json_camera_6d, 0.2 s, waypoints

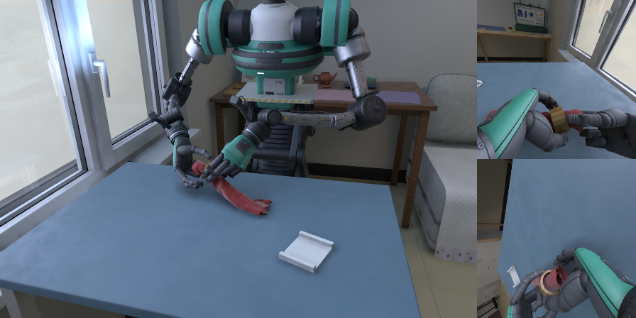R -101 30 990, 80 32 -51, -37 93 0, 65, tips 15 7 124, 24 86 125, 6 87 126, -10 40 66, -22 40 59. L -76 36 981, -64 62 47, 27 -39 88, 46, tips 15 -16 124, 23 -77 125, 7 -77 125, -10 -42 56, -22 -42 51. Base. Camera 478, -3 -92 -39
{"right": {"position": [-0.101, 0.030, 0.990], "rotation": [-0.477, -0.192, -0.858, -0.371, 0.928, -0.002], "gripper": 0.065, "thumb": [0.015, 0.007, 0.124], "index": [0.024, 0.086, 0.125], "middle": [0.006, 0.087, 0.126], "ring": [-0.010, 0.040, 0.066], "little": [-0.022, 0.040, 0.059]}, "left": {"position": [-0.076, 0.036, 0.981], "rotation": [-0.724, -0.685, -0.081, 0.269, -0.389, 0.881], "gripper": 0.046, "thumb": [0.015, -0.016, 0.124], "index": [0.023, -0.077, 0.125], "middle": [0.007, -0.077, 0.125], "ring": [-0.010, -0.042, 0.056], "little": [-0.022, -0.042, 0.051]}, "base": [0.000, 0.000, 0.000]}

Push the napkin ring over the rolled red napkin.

{"right": {"position": [-0.107, 0.028, 0.992], "rotation": [-0.416, -0.071, -0.907, -0.341, 0.936, 0.083], "gripper": 0.065, "thumb": [0.015, 0.006, 0.124], "index": [0.024, 0.086, 0.125], "middle": [0.006, 0.087, 0.126], "ring": [-0.010, 0.040, 0.065], "little": [-0.022, 0.040, 0.059]}, "left": {"position": [-0.076, 0.036, 0.981], "rotation": [-0.724, -0.685, -0.082, 0.269, -0.389, 0.881], "gripper": 0.032, "thumb": [0.016, -0.030, 0.122], "index": [0.023, -0.069, 0.124], "middle": [0.006, -0.070, 0.124], "ring": [-0.010, -0.042, 0.057], "little": [-0.021, -0.042, 0.051]}, "base": [0.000, 0.000, 0.000]}
